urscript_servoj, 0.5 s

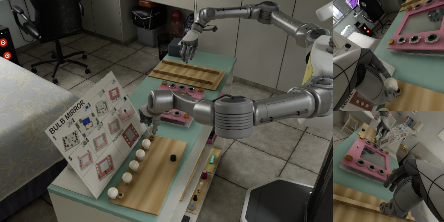R joints 71 68 -62 91 122 -55 -44, 696 -250 947, 6 16 -98, 30 94 17, 36, tips 14 25 134, 26 77 136, 6 76 135, -11 44 71. L joints 86 75 -97 108 87 -31 14, 680 288 888, 0 0 -100, -77 64 0, 15, tips 15 -28 134, 17 -72 135, 7 -47 70, -11 -45 62. Torso joints 631. Base. Camera 243 1255 1740, 29 -76 -59, -93 -36 -1
servoj([1.2415, 1.1851, -1.0785, 1.5811, 2.1287, -0.9642, -0.7682]) # right
rq_move(166) # right
set_thumb([0.014, 0.025, 0.134]) # right
set_index([0.026, 0.077, 0.136]) # right
set_middle([0.006, 0.076, 0.135]) # right
set_ring([-0.011, 0.044, 0.071]) # right
servoj([1.5007, 1.3083, -1.7008, 1.8813, 1.5165, -0.5359, 0.2432]) # left
rq_move(218) # left
set_thumb([0.015, -0.028, 0.134]) # left
set_index([0.017, -0.072, 0.135]) # left
set_middle([0.007, -0.047, 0.070]) # left
set_ring([-0.011, -0.045, 0.062]) # left
set_torso([0.631])
set_base([0.000, 0.000, 0.0000])

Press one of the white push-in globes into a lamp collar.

rq_move(165) # right
set_thumb([0.014, 0.024, 0.134]) # right
set_middle([0.006, 0.077, 0.136]) # right
servoj([1.6051, 1.1547, -1.6825, 1.8878, 1.4562, -0.6099, 0.4235]) # left
rq_move(252) # left
set_thumb([0.016, -0.052, 0.126]) # left
set_index([0.020, -0.048, 0.127]) # left
set_middle([0.007, -0.049, 0.068]) # left
set_ring([-0.012, -0.046, 0.061]) # left
set_base([0.000, 0.000, 0.0001])
